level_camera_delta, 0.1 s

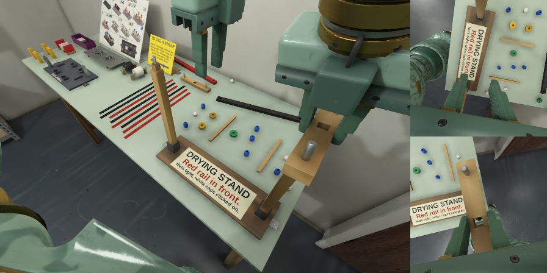R 146 166 153, 25 96 9, 76 -14 -63, 27. L 7 167 307, -1 100 0, 65 1 76, 34. Base. Head 24 50. Camera 1327, 0 77 64, 100 0 0

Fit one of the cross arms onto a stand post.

R500508502493500500473 L500500500 B500500500
